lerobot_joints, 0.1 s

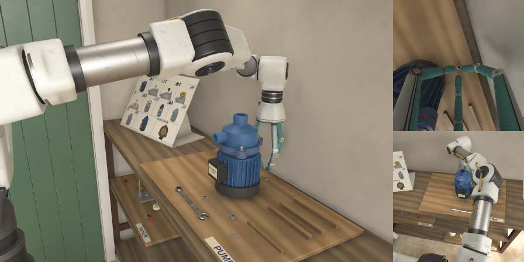R joints 107 6 -119 58 116 -74 93, 741 -37 60, 1 0 -100, 67 -74 0, 16, tips 0 -14 199, 13 7 199, -12 7 199. Torso joints 301. Camera 176 -742 460, 40 86 -31, 91 -42 1
{"j1.pos": 106.9, "j2.pos": 5.8, "j3.pos": -119.3, "j4.pos": 57.7, "j5.pos": 115.9, "j6.pos": -73.9, "j7.pos": 93.1, "grip.pos": 9, "thumb_x.pos": 0.0, "thumb_y.pos": -14.3, "thumb_z.pos": 199.3, "index_x.pos": 12.5, "index_y.pos": 7.0, "index_z.pos": 199.0, "middle_x.pos": -12.4, "middle_y.pos": 7.1, "middle_z.pos": 199.1, "t1.pos": 300.5}

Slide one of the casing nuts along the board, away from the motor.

{"j1.pos": 105.8, "j2.pos": 5.2, "j3.pos": -119.1, "j4.pos": 55.9, "j5.pos": 115.9, "j6.pos": -74.6, "j7.pos": 92.2, "grip.pos": 5, "thumb_x.pos": 0.0, "thumb_y.pos": -11.3, "thumb_z.pos": 198.3, "index_x.pos": 8.5, "index_y.pos": 5.0, "index_z.pos": 198.0, "middle_x.pos": -8.4, "middle_y.pos": 5.1, "middle_z.pos": 198.1, "t1.pos": 300.5}
